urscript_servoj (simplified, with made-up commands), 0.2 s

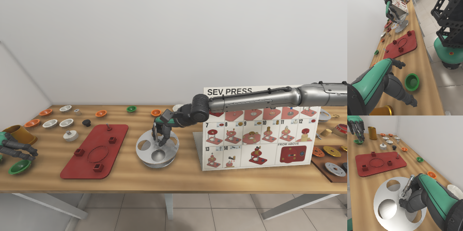R joints 114 35 -115 113 86 -29 49, 433 60 71, -24 29 -93, 76 65 0, 10, tips 15 29 124, 15 64 125, 7 45 62, -10 43 56, -22 42 51. L joints 70 96 -74 73 134 -85 -99, 357 565 55, 0 -2 -100, -34 94 -2, 96, tips 15 12 123, 24 -106 124, 6 -106 125, -10 -40 66, -22 -39 59. Torso joints 235. Base. Head 0 32. Camera 149 0 436, 77 0 -64, 0 -100 0
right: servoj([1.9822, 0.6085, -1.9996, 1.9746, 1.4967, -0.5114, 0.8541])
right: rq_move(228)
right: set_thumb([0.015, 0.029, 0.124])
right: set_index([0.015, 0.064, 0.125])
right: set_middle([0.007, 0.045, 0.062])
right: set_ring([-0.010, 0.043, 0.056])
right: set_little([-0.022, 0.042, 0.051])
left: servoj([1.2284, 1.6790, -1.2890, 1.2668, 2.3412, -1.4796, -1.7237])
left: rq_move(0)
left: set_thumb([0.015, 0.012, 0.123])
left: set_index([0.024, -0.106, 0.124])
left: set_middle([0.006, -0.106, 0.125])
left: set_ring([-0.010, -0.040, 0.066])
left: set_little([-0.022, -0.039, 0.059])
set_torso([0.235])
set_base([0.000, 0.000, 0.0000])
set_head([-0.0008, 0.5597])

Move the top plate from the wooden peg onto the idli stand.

right: servoj([1.9720, 0.6048, -2.0043, 1.9720, 1.4751, -0.5037, 0.8665])
right: rq_move(255)
right: set_thumb([0.016, 0.039, 0.121])
right: set_index([0.017, 0.054, 0.122])
right: set_middle([0.007, 0.044, 0.063])
right: set_ring([-0.011, 0.043, 0.056])
right: set_little([-0.021, 0.041, 0.051])
left: set_index([0.024, -0.105, 0.124])
left: set_little([-0.021, -0.039, 0.059])
set_base([0.000, 0.000, 0.0002])
